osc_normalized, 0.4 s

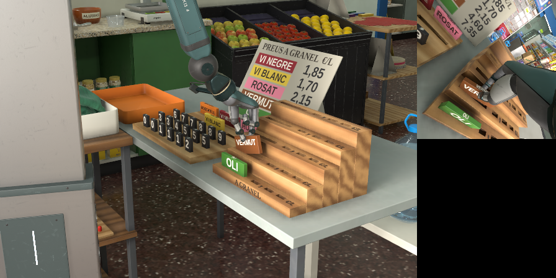R 130 -548 891, -13 -9 -99, 30 -95 4, 1, tips 15 35 124, 16 58 126, 7 45 64. Base. Camera -1323 -152 1398, 93 -18 -33, -20 -98 -1

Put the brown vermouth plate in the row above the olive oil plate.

[-0.037, -0.012, -0.050, -0.006, 0.015, -0.002, 1.00, 0.000, 0.000, 0.000, 0.000, 0.000, 0.000, 0.000, 0.000, 0.000, -0.001, 0.000, -0.001]
